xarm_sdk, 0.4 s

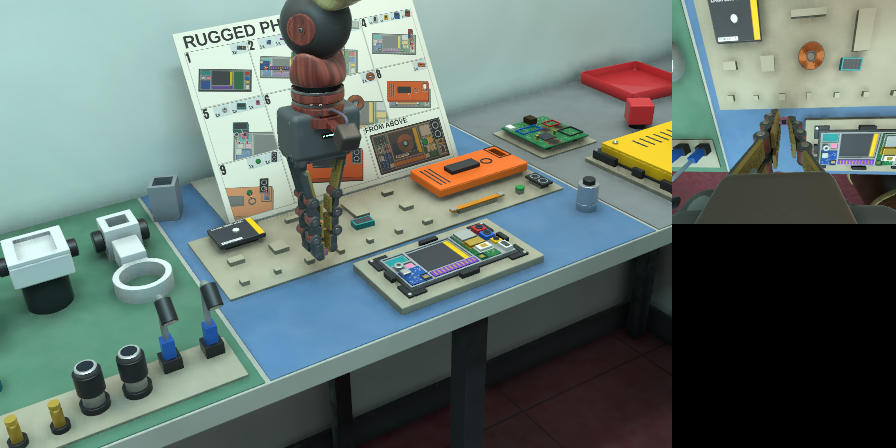R 434 515 53, -3 6 -100, 12 -99 -6, 12. Camera -375 778 545, 83 -29 -48, -36 -93 -6
arm.set_servo_cartesian([434.4, 514.8, 53.2, -176.5, 1.0, 6.8])
arm.set_gripper_position(76)

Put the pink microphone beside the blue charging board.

arm.set_servo_cartesian([393.6, 433.6, 52.2, -172.1, 3.1, 6.9])
arm.set_gripper_position(66)
